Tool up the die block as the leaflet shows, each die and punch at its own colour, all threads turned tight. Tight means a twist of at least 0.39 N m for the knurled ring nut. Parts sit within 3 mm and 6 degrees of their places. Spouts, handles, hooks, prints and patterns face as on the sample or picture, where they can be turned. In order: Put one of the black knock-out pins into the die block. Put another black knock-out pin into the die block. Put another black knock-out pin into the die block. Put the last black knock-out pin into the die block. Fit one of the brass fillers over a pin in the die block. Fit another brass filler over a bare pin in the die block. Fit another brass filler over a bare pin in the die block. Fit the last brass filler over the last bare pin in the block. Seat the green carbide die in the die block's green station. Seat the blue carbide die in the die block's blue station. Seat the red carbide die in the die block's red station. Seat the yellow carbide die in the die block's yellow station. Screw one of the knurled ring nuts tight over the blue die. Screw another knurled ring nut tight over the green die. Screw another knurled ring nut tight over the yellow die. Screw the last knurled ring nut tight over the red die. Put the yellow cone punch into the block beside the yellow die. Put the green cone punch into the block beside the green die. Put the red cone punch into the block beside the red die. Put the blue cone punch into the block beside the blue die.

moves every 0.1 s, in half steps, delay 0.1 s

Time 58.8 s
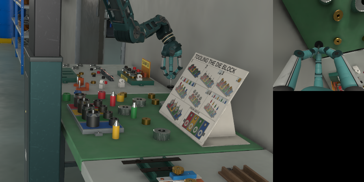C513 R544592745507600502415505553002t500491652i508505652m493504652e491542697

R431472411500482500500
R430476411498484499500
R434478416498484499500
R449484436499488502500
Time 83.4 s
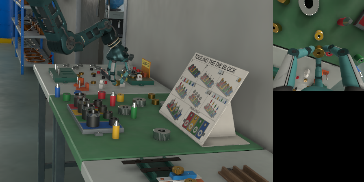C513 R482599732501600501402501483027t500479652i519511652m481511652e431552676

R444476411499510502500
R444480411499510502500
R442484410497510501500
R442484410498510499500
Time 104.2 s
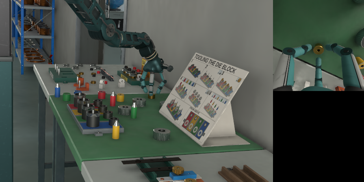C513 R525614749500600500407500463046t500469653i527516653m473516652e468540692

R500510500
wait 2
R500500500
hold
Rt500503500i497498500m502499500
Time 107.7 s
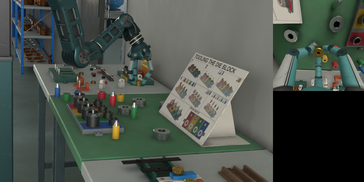C513 R506591700501600501403501524027t500478653i518511653m481511652e447562663

R449510404499530502500
R443526409497528501500
R441544421497524501500
R441556433497518501500
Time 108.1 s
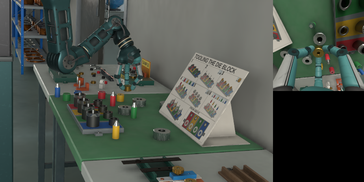C513 R495594680501600501410501543027t500478653i518511653m481511652e436566650

R452552451499512502500
R468540469499508502500
R485522487
hold
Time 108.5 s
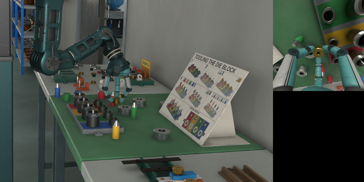C513 R486604671500600500414500551027t500478653i518511653m481511652e423566639

hold
hold
R500498500
R498488499e500490500
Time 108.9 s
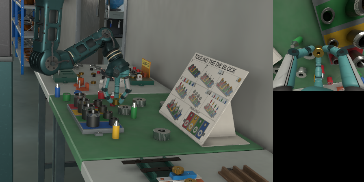C513 R486604671500600500414500551027t500478653i518511653m481511652e423565638

R500472500e500472500
R500456500i483489491e502458501
R500450500i483489491e502456501
R500454500i483489491e502458501
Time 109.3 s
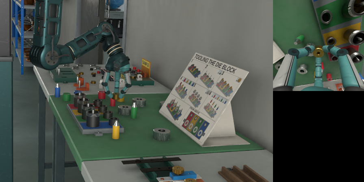C513 R486598671500600500414500551027t500478653i518511653m481511652e423561638

R500466500i484489491e500460500
R500482500i484489491e498474499
Ri484489491
Ri484489491
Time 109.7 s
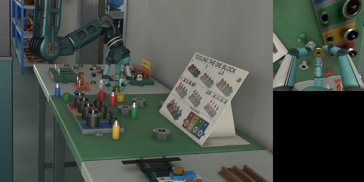C513 R486592671500600500414500551027t500478653i519511653m481511652e423553638

Ri484489491
Ri484489491
Ri484489491
Ri484489491 B492500500
Ri484489491 B477500500
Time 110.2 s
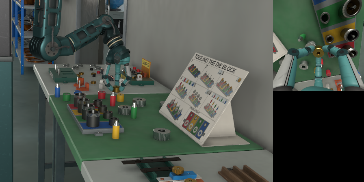C513 R486592671500600500414500551027t500478653i518511653m481511652e423553638

Ri484489491 B461500500
Ri484489491 B450500500
Ri484489491 B446500500
Ri484489491 B449500499
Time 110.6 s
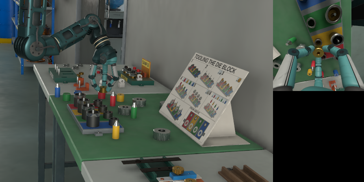C513 R470592666500600500414500551027t500478653i518511653m481511652e410553634

Ri484488491 B460500499
Ri484488491 B475500500
Ri484488491
Ri484488491
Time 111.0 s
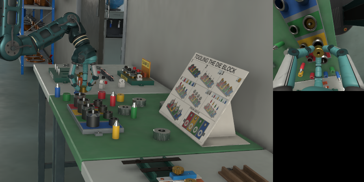C513 R455591661501600500414500551027t500478653i518511653m481511652e393553629

Ri484488491
Ri484488491
Ri484488491
Ri484488491
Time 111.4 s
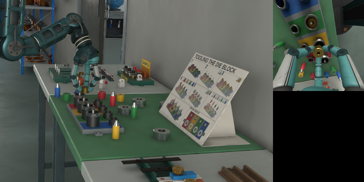C513 R456592662500600500414500551027t500478653i518511653m481511652e393553629

Ri484488491
Ri484488491
Ri484488491
Ri484488491
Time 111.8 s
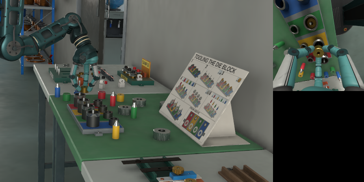C513 R456592662500600500414500551027t500478653i518511653m481511652e393553629

Ri484488491
R498508499i484488491
R501520498i484488491
R501518498i484488491
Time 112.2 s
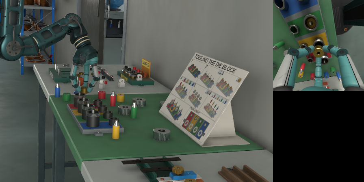C513 R456593662500600500414500551027t500478653i518511653m481511652e393553629

R500508500i484488491
Ri484488491
Ri484488491
Ri484488491
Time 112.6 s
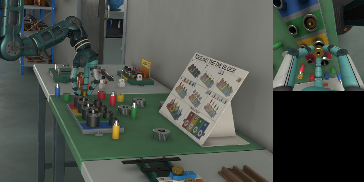C513 R456595662500600500414500551027t500478653i518511653m481511652e392553628

R497502501i484488491
R499506504t501514493i484488491
R499510504i484488491
R499510502i484488492
